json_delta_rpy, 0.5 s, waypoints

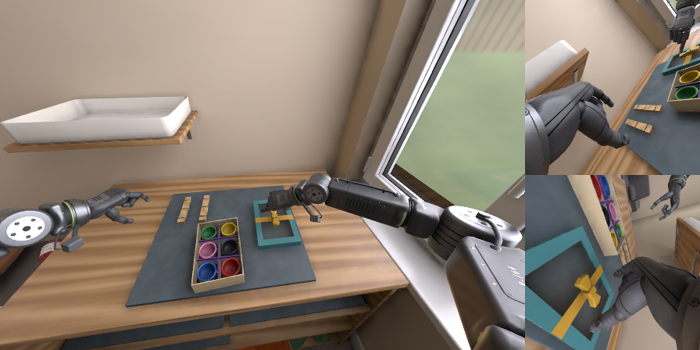R 571 -113 88, 52 0 -85, 0 100 0, 58, tips 13 -9 103, 13 85 105, 5 37 63, -9 34 55, -18 33 50. L 533 295 183, 41 -24 -88, -71 53 -47, 37, tips 13 -6 105, 13 -72 106, 5 -37 62, -8 -34 56, -18 -33 50. Base. Camera 140 -11 554, 81 -11 -58, -13 -99 0

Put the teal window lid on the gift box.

{"right": {"position": {"x": 1.1, "y": -0.9, "z": -17.2}, "rotation": {"roll": -0.1, "pitch": -0.4, "yaw": 0.0}, "grip": 0.44, "thumb": {"thumb_x": 0.1, "thumb_y": 18.1, "thumb_z": 0.9}, "index": {"index_x": 0.0, "index_y": -11.6, "index_z": 0.2}, "middle": {"middle_x": 0.1, "middle_y": -0.4, "middle_z": 0.3}, "ring": {"ring_x": 0.0, "ring_y": -0.3, "ring_z": 0.3}, "little": {"little_x": 0.4, "little_y": 0.0, "little_z": 0.0}}, "left": {"position": {"x": -0.1, "y": -0.1, "z": 0.1}, "thumb": {"thumb_x": 0.1, "thumb_y": -0.1, "thumb_z": -0.8}, "index": {"index_x": -0.1, "index_y": 0.5, "index_z": -0.1}, "middle": {"middle_x": 0.0, "middle_y": 0.0, "middle_z": 0.1}, "ring": {"ring_x": -0.1, "ring_y": -0.1, "ring_z": -0.4}, "little": {"little_x": -0.6, "little_y": -0.8, "little_z": -0.5}}}
